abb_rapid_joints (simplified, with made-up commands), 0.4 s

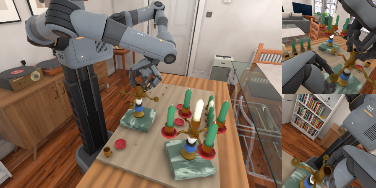R joints 105 28 -107 72 -41 98 33, 443 16 229, 0 0 -100, -95 -32 0, 19, tips 15 29 123, 25 68 125, 6 61 123, -13 41 58. L joints 82 94 -107 130 -111 9 -102, 416 103 167, -11 -67 -73, -99 5 11, 10, tips 16 -26 123, 25 -61 125, 6 -45 63, -14 -43 56. Torso joints 742. Base. Camera 868 -441 567, -57 63 -53, 75 67 -1
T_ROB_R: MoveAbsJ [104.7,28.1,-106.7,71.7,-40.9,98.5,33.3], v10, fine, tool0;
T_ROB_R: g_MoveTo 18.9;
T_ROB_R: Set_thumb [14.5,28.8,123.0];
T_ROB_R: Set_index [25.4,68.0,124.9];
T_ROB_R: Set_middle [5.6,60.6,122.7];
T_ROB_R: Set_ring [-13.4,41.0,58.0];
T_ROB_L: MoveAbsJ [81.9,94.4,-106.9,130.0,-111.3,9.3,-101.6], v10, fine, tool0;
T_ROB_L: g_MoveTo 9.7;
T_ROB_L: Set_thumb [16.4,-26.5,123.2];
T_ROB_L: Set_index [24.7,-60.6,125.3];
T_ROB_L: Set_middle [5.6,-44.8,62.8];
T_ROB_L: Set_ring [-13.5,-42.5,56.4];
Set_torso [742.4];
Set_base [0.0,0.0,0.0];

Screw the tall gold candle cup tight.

T_ROB_R: MoveAbsJ [104.9,28.4,-106.8,71.8,-41.2,98.8,33.0], v10, fine, tool0;
T_ROB_R: g_MoveTo 28.0;
T_ROB_R: Set_thumb [15.0,22.9,123.2];
T_ROB_R: Set_index [25.6,73.4,124.9];
T_ROB_R: Set_middle [5.6,67.0,122.7];
T_ROB_R: Set_ring [-13.3,40.3,60.0];
T_ROB_L: MoveAbsJ [81.8,94.4,-106.7,130.1,-111.6,9.5,-101.2], v10, fine, tool0;
T_ROB_L: g_MoveTo 16.6;
T_ROB_L: Set_thumb [16.3,-20.3,123.2];
T_ROB_L: Set_index [24.9,-66.5,125.5];
T_ROB_L: Set_middle [5.6,-44.8,63.8];
T_ROB_L: Set_ring [-13.4,-42.4,56.5];
